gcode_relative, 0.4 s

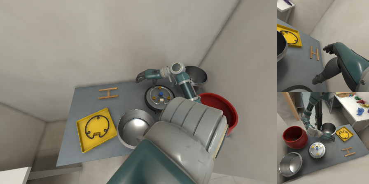R 345 -400 285, 29 18 -94, 79 51 34, 96, tips 15 -12 123, 21 106 124, 4 106 125, -13 107 122, -28 104 102. Base. Head -48 56. Camera 98 -58 817, 37 -41 -83, -74 -67 0

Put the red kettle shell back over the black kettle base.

G91 G1 X1.1 Y0.3 Z-0.7
M100 (base) -0.9 0.0 -0.7
